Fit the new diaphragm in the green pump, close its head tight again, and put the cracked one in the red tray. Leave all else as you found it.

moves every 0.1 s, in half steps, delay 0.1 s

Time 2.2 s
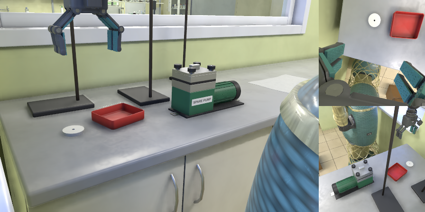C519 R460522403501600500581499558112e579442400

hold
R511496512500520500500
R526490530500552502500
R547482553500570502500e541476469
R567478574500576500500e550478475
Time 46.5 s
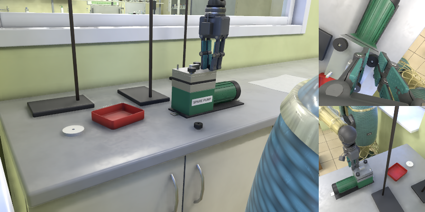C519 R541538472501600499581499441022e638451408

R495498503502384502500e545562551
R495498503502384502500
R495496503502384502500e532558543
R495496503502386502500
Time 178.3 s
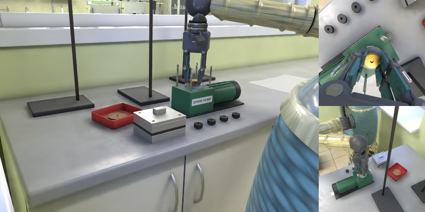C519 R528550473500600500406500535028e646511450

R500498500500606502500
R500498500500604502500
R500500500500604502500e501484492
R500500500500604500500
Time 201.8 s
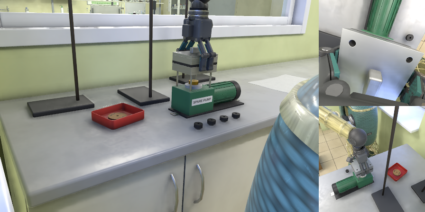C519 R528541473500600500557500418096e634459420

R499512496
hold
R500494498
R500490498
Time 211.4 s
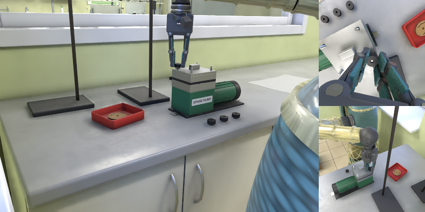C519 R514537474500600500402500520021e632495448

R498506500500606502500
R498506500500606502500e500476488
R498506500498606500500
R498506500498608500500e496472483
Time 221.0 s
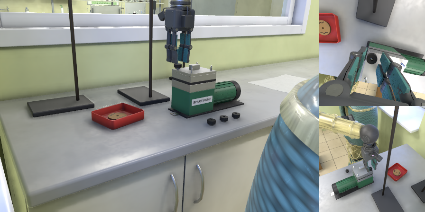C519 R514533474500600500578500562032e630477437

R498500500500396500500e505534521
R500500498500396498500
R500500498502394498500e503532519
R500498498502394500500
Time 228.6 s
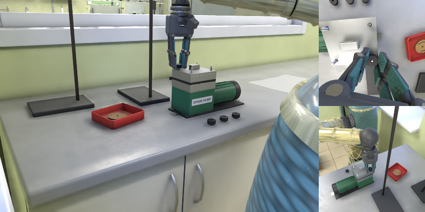C519 R514538474500600500403500477022e631501450

R500498498500588500500e501484492
R500498498500602502500
R498498498498604502500
R498498498498604502500e499478490
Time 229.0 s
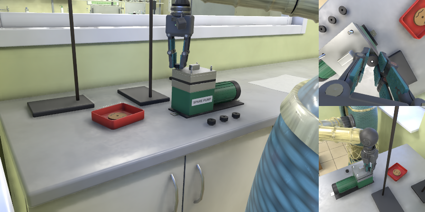C519 R514538474500600500408500538021e632498449

R498498498500604500500
R496498499500604500500e498476488
R496498499500604500500
R496498499500604502500e498474486
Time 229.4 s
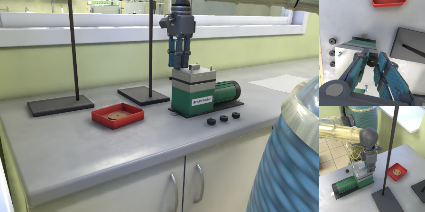C519 R515538474500600500461500592021e632492446

R496498499500606502500
R496498501500608502500e496472485
R496498501500608500500
R496500501500608502500e494470483
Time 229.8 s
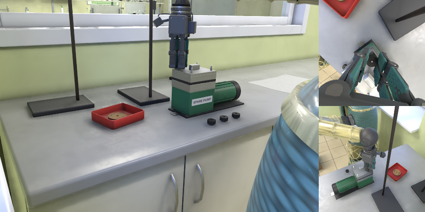C519 R515538474500600500539500592021e631486443

R496500501500608502500
R496500501500610502500e493466479
R496500501500610500500
R495500503500608502500e489464476
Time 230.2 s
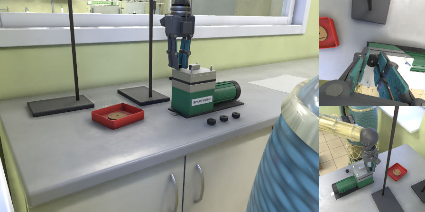C519 R514538474500600500594500535021e630479438

R495500503500608502500e489466476
R497500504500610502500
R498500502500610500500e486458470
R498500502502610500500
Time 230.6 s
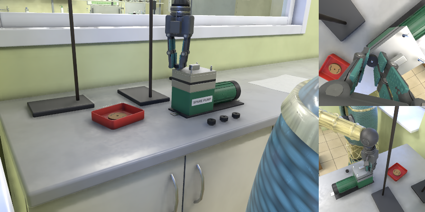C519 R514538474500600499589500455021e627471433

R498500502500612500500e477456462
R498500502500614500500e475456462
R498500500500612500500
R498500500500592500500e473458464
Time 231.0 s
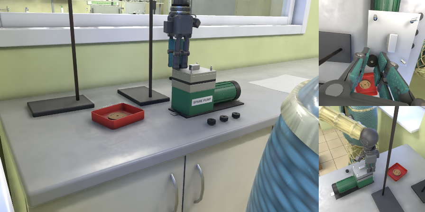C519 R514538474500600499528499404022e623462425

R498500500500562498500
R498500500500544500500
R498500500500542500500e486484482
R498500500500542500500
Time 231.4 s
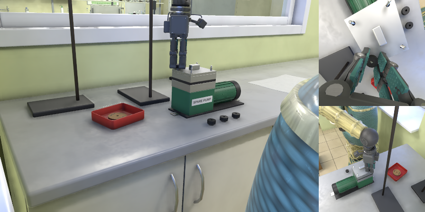C519 R514538474500600499484499401021e618455419

R496502499500542500500e462460456
R498502500500532500500e451452447
R496500499502518498500
hold
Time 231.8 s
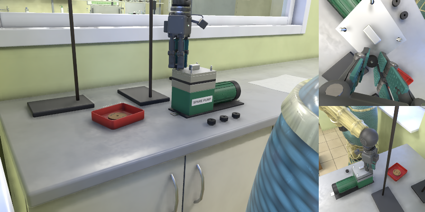C519 R514538474500600499462499408021e612448412

R498500500
R498500500500504500511
hold
hold
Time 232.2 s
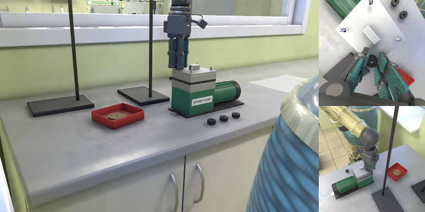C519 R514538474500600499461500408023e611447411

hold
hold
R500488498e496492487
R500470500e493486479
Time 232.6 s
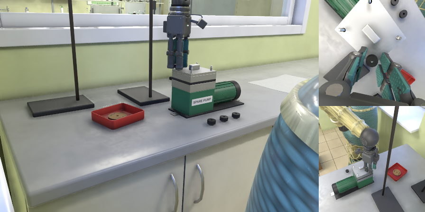C519 R514538474500600499459500409032e610447410

R507456493502472500500e519494491
R521454483502428500500e559512512
R546466472500402500500e594528523
R570484459500394500506e616538520
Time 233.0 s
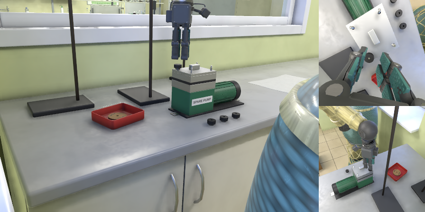C519 R517529472500600500493500400032e616446409

R582494447500392500500e629548518
R585496441500390500500e629556518
R584498445500394498500e623564517
R584502445500394498500e617574516
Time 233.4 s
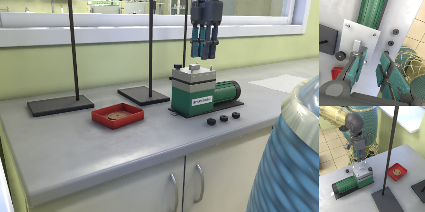C519 R535527461499600501567501426032e643456413

R573522452498392498500e600582522
R558554462498392498500e578586533
R536582477498392498500e553586542
R518596486500392498500e532580545
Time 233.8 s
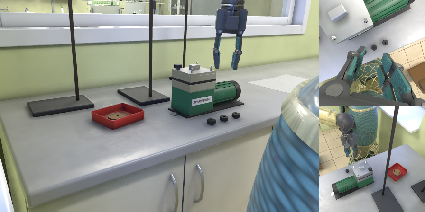C519 R550535452499600500600501497038e665473418

R507602491500408498500e516570543
R501604496500434498500e507556537
R498594498500462500500e502542529
R498576498e500528518
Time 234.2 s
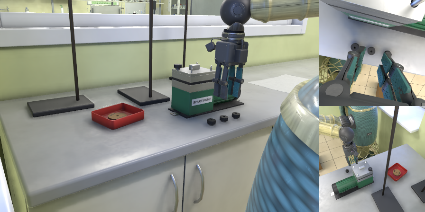C519 R551558451500600500584500555038e669489427

R500546498500498500500
R500520498
hold
hold
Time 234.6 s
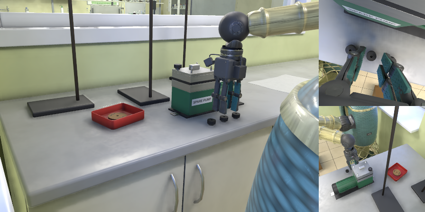C519 R552566451500600500582500557038e669492429

R498520498
R498540498
R498538498
R500524498500500500462
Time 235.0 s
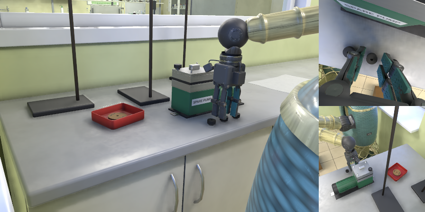C519 R551572450500600500582500557038e669493430

R500512498
hold
hold
hold
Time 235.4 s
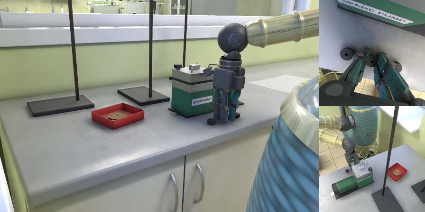C519 R551574450500600500582500557021e668494431

hold
R500472500e506500497
R500444500500494500500e509494491
R498426500500470500500e508488489
R498422500502444500500e505494493
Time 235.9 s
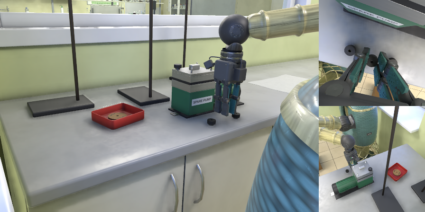C519 R552566450500600500579500561021e669493430

R498426500502420500500e505502497
R500436500500404498500e502506502
R500440502500398498500e499506504
R500438502500398498500e497504506
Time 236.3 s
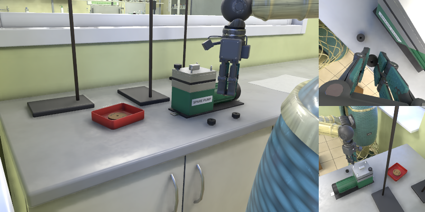C519 R551551450500600500528500596021e671493429

R499438504502398498500e495504505
R497438506502396498500e493502507
R492442511500400498500e487498508
R492442517500400500500e483498510
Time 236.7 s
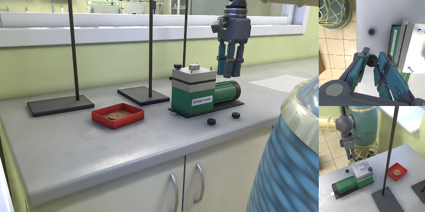C519 R551537451500600500454500589021e670494430

R488454527502402500500e480502513
R483472538502404500500e473504518
R477486547502406498500e469504522
R475494549502406498500e468508524
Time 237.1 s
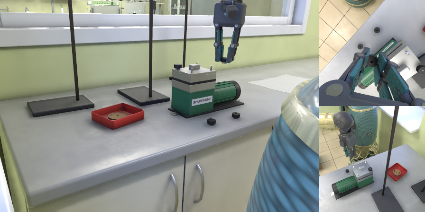C519 R548529458500600500407500536021e665494433

R477500549502406498500e470512524
R480504546502404500500e475516523
R480506540502404500500e477516521
R486514528502422500500e484516516
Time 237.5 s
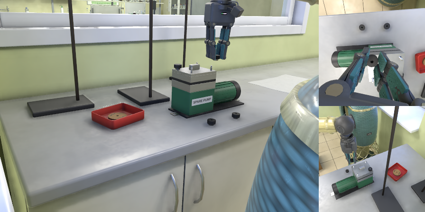C519 R543529469500600500406500466021e658497438

R492522517502446500500e490516513
R495516507500472500500
R498506502
hold
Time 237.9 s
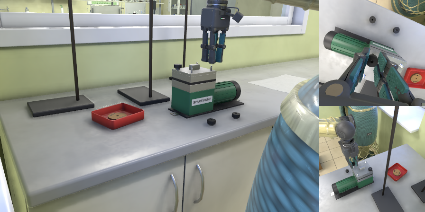C519 R542532472500600500423500436021e656500441

hold
hold
hold
R500506500
R500514500
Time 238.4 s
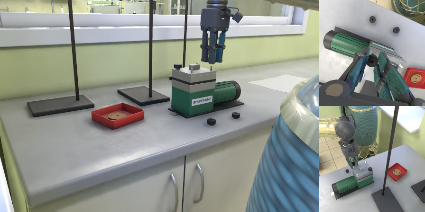C519 R541532472500600500423500436021e656500441

R500522500
R498524498500506500500
R498522500500542500500
R500506498500582500500e503490494
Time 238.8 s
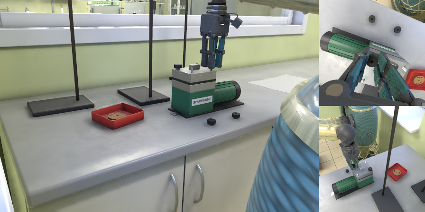C519 R541537472500600499420500440021e657501441

R500500500502602500500
R500502500500604502500
R498502500500604502500e499480490
R498502500500604502500
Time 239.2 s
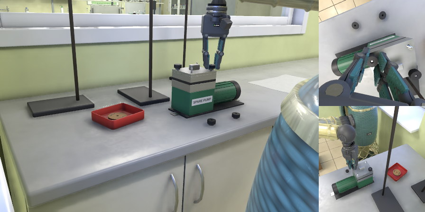C519 R542537472500600500401500511021e657497439

R498502500500604502500
R498502500500602502500e500482488
R498502500500604502500
R496502499500604502500
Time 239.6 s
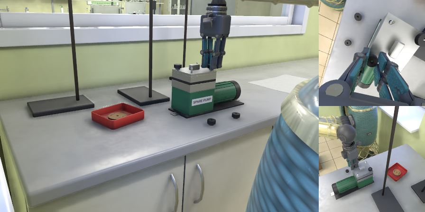C519 R542537472500600500437500578021e657492437

R496502499500602502500e498476488
R496502499500604502500
R496502501500606502500e496474485
R496502501500608502500
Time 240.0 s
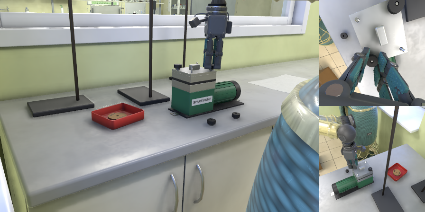C519 R542537472500600500510500599021e656487434

R496502501500608502500e495470481
R496502501500608502500
R496502501500608502500e491464479
R496502501500608502500
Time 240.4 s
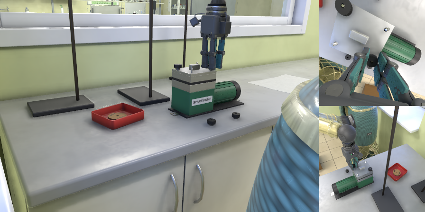C519 R542537472501600500579499561021e655480429

R496502501500608502500e487462474
R496502501500610502500
R496502501500610502500e482458469
R496502501500612502500
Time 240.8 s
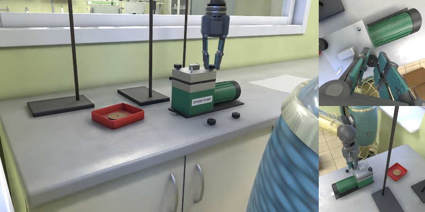C519 R542537472501600500599499484021e651471423

R496504501500612502500e475450464
R496504501500614502500e471448462
R496504501500614502500e466446457
R496504501500616500500e457442450
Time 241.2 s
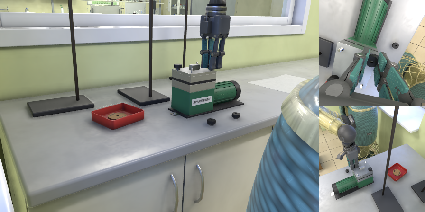C519 R542537472500600499553499415021e646460416

R496504499500594500500
R496504499502546500500
hold
hold
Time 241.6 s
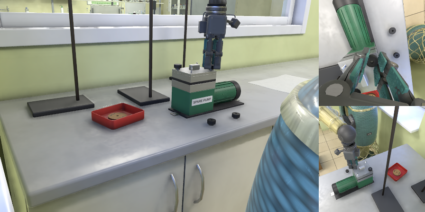C519 R542537472500600500502500400021e639450407

R496504499500498500511
R498502500e503504505
Re505504505
hold
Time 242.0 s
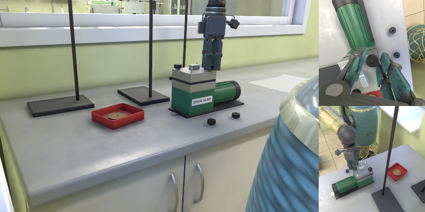C519 R541537472500600500503499400032e639451408

R498496498502496500500
R498484500502470500500
R500472500500438500500e529528522
R500478500500410500500e539546540
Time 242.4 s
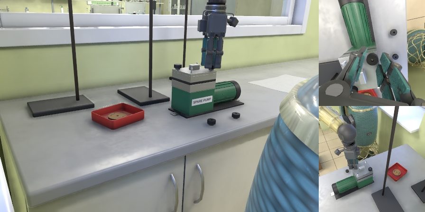C519 R541535472500600500519500402032e640451408

R500494502500392500500e538554546
R498500500500386498500e534556547
R498500500500386498500
R500500500500386500500e525554540
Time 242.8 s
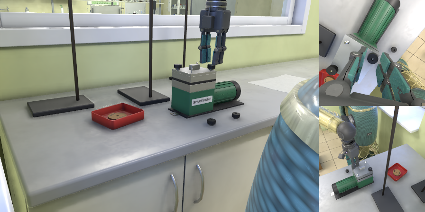C519 R541533472500600500584500445032e648462417

R500500498500388500500
R500500500500390500500e520548533
R498498500502390500500
R498500500502392500500e512542528
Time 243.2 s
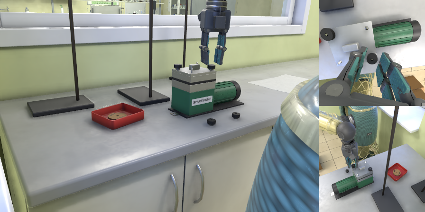C519 R541533472500600500597500526032e653473425

R500500498500392498500
R500500498500394498500e507538525
R498498498500394500500
R500500500500396500500e507534521
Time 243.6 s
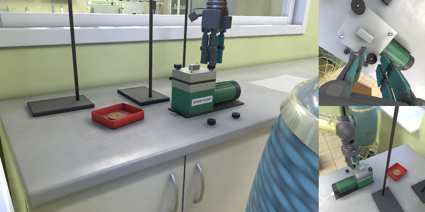C519 R541533472500600500548500588032e655481430

R500500500502396498500
R500500500502394498500e504530517
R498498498500394500500
R500500498500394500500e502528516
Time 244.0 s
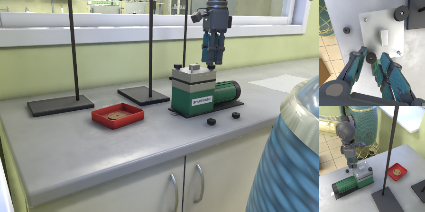C519 R541533472500600500471500596032e656488434

R500498500502396498500
R500500500502394498500e502526514
R498500498500394500500
R498500498500394500500e500526514
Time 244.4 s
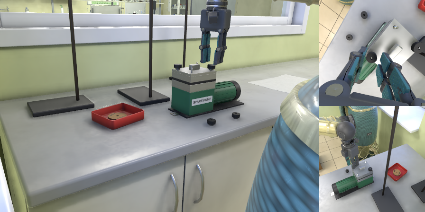C519 R542533472500600500412500547032e656493437

R500508500500402498500
R500524498500416498468
R498524498500444500500
R500512500502476500500
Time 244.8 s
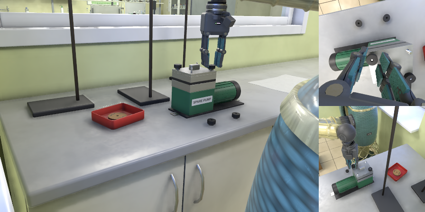C519 R542536472500600500402500481023e657498440

R500504500502494500500
R500504502500500500500
R500504502498528500500e500502502
R498504502500570500500
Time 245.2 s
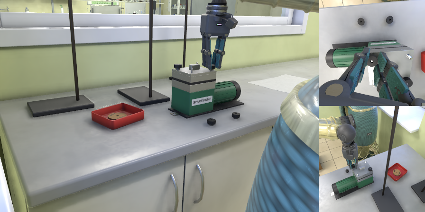C519 R542537472500600500403500477021e657499440

R498506502500598500500
R498506502500606502500e501484490
R498506502500606502500
R498506502498606502500
